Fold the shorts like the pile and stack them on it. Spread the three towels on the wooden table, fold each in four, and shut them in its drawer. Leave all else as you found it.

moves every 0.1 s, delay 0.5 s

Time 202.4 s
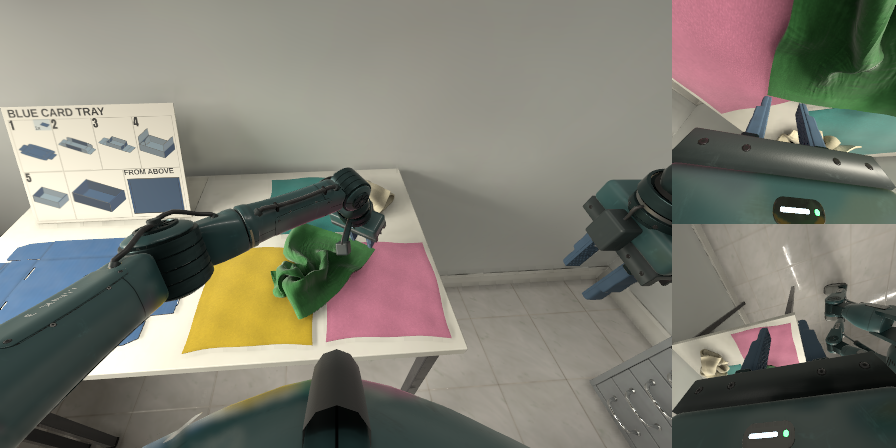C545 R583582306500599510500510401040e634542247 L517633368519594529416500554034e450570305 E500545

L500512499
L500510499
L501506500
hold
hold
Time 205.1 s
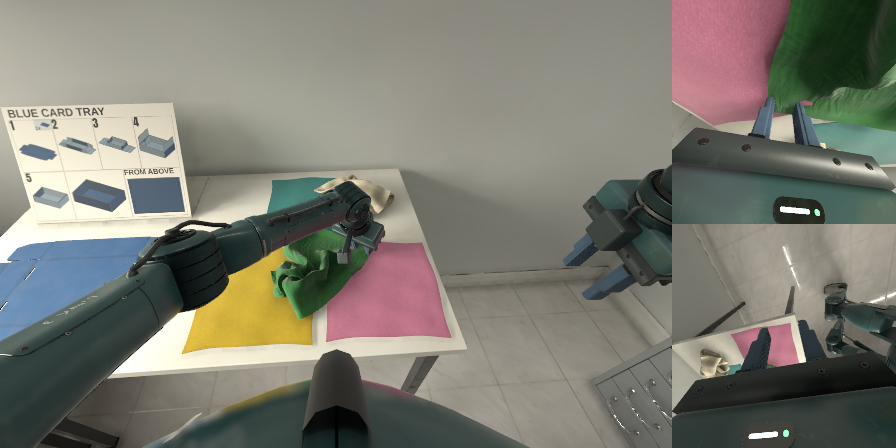C545 R583582306500599510500510401040e634542248 L518641370519594529416500554027e454573303 E500545

hold
hold
hold
L499503500499499500496
hold
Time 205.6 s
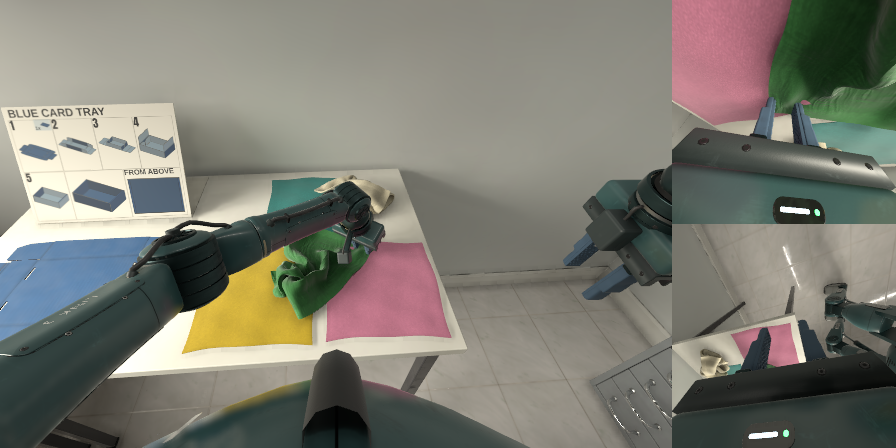C545 R583582306500599510500510401040e634542248 L518641370519594529416500554024e454573303 E500545

hold
hold
L499503499500500501495
hold
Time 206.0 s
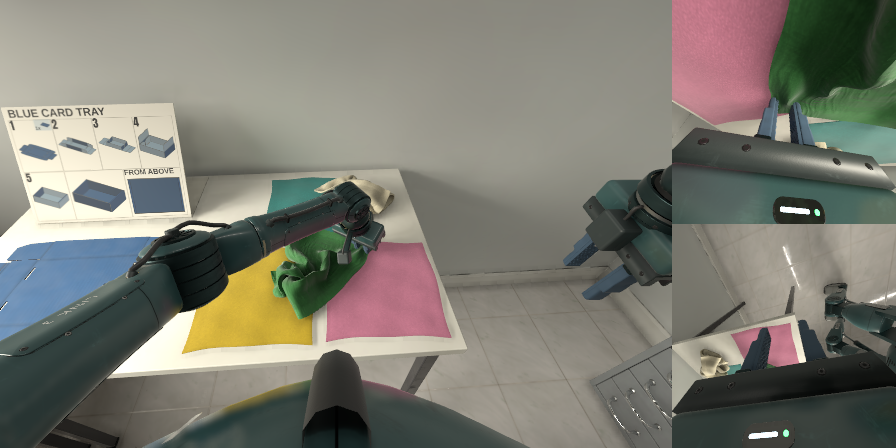C545 R583582306500599510500510401040e634542248 L518641370519594529416500555014e454573303 E500545

hold
L499503500499500500500
L499503500499500500497
L499503500499500500504
hold
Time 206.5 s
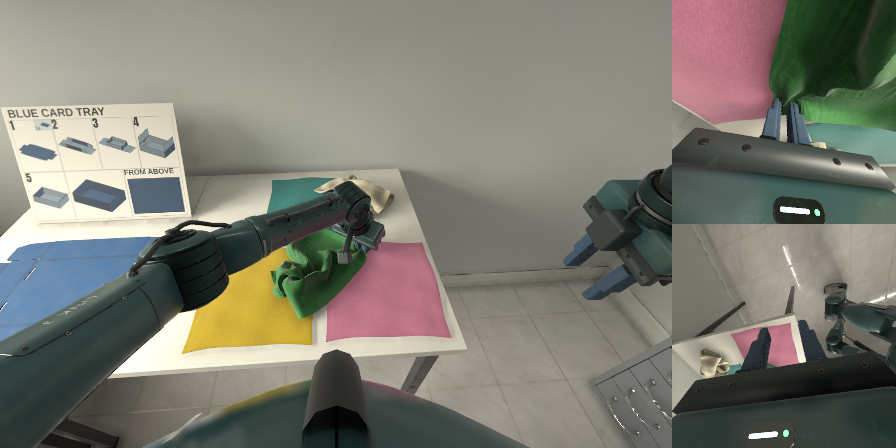C545 R583582306500599510500510401040e634542248 L518641370519594529416500554009e454573303 E500545

hold
L499503499500500500490
hold
hold
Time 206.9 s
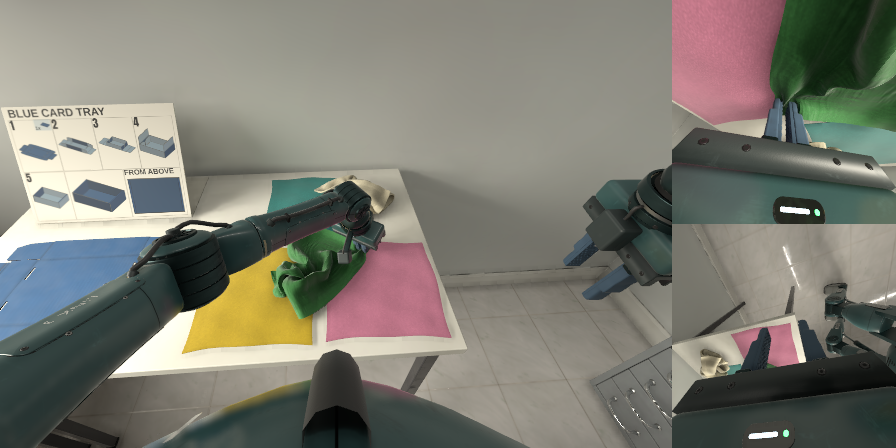C545 R583582306500599510500510401040e634542248 L518640370519594529416500554007e455573303 E500545

hold
hold
L500504499
hold
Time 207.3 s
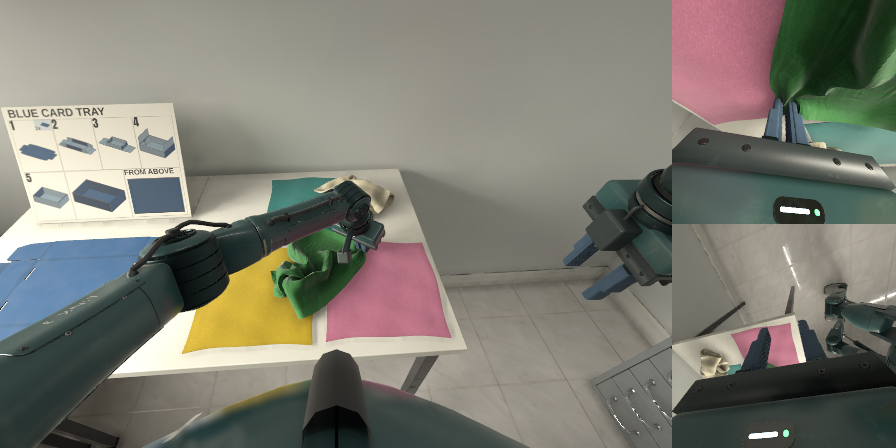C545 R583582306500599510500510401040e634542248 L518640370519594529416500554005e454573303 E500545

hold
L500503498
hold
L499504499
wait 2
L496492497
L492479496
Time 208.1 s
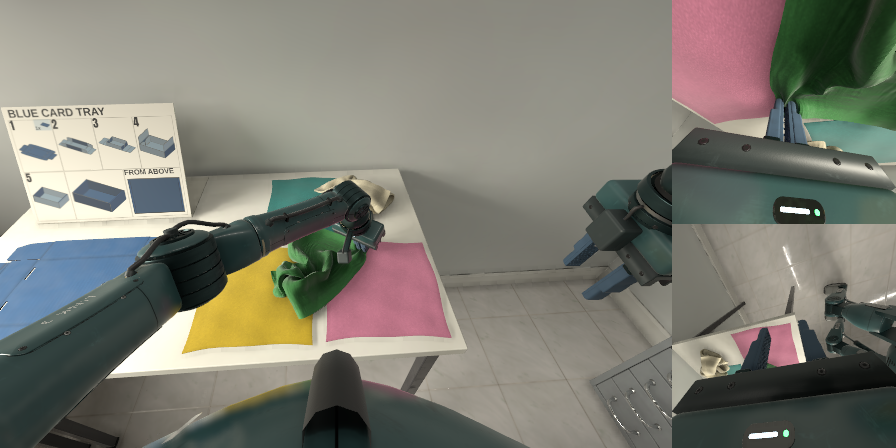C545 R583582306500599510500510401040e634542248 L518640370519594529416500554004e454573303 E500545

L489466496
L487460494
L488458493500501501500
L489460494501503502500
L490462495503507505500e485479507
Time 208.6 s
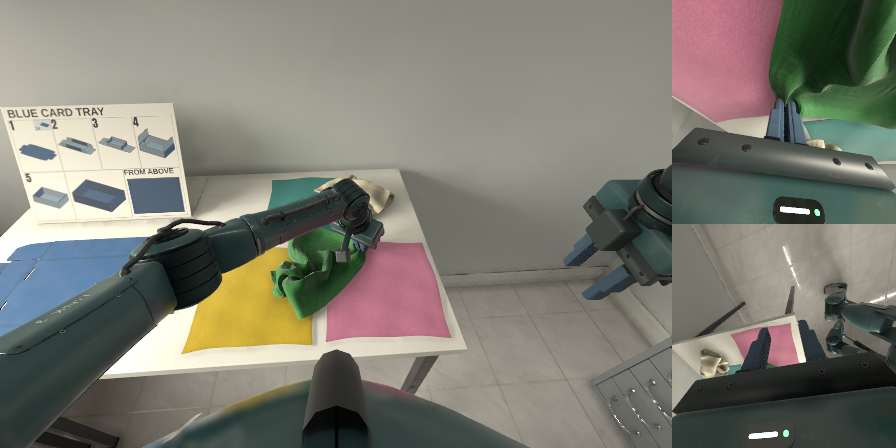C545 R583582306500599510500510401040e634542247 L517637369519594529416500554004e452573304 E500545

L491463495506511508500
L492464494506513509500
L492466495506513509500
L493467496507512509500
